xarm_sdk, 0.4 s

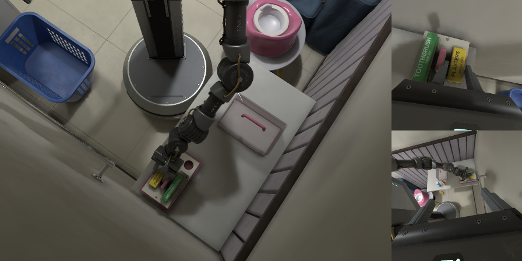R 337 -271 706, 37 60 -71, 85 -52 0, 110. L 668 15 84, 54 -39 -75, -58 -82 0, 39. Base. Camera 730 143 1445, -17 1 -99, 2 100 1
right.set_servo_cartesian([336.7, -271.0, 706.0, -179.9, -44.9, 58.5])
right.set_gripper_position(850)
left.set_servo_cartesian([667.9, 15.1, 83.9, 179.8, -41.8, -35.1])
left.set_gripper_position(305)
base.move(0.0, 0.0, 0.0)

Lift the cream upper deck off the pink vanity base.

right.set_servo_cartesian([336.7, -270.7, 706.0, -179.9, -44.9, 58.5])
left.set_servo_cartesian([636.0, 40.0, 131.7, 179.8, -41.7, -37.5])
left.set_gripper_position(267)
base.move(-0.2, 0.0, 0.0)
